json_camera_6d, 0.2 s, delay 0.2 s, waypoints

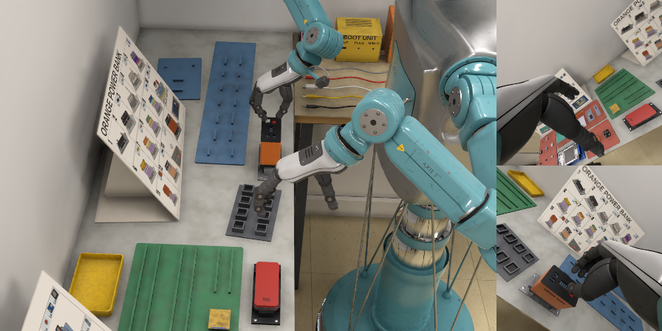R 55 -122 1651, -1 74 67, -100 -4 2, 20, tips 15 30 124, 24 64 125, 6 66 125. L 80 64 1147, -1 74 67, 100 -2 4, 96, tips 15 12 123, 21 -106 124, 4 -106 125. Base. Camera 1997, 1 -74 -67
{"right": {"position": [0.055, -0.122, 1.651], "rotation": [-0.041, 0.672, -0.739, -0.999, -0.038, 0.020], "gripper": 0.020, "thumb": [0.015, 0.030, 0.124], "index": [0.024, 0.064, 0.125], "middle": [0.006, 0.066, 0.125]}, "left": {"position": [0.080, 0.064, 1.147], "rotation": [-0.045, -0.671, 0.740, 0.999, -0.022, 0.042], "gripper": 0.096, "thumb": [0.015, 0.012, 0.123], "index": [0.021, -0.106, 0.124], "middle": [0.004, -0.106, 0.125]}, "base": [0.000, 0.000, 0.000]}

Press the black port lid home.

{"right": {"position": [0.055, -0.113, 1.660], "rotation": [-0.037, 0.671, -0.740, -0.999, -0.037, 0.017], "gripper": 0.022, "thumb": [0.015, 0.028, 0.124], "index": [0.024, 0.065, 0.126], "middle": [0.006, 0.066, 0.125]}, "left": {"position": [0.080, 0.064, 1.147], "rotation": [-0.045, -0.671, 0.740, 0.999, -0.024, 0.040], "gripper": 0.096, "thumb": [0.015, 0.012, 0.123], "index": [0.021, -0.106, 0.124], "middle": [0.004, -0.106, 0.125]}, "base": [0.000, 0.000, 0.000]}
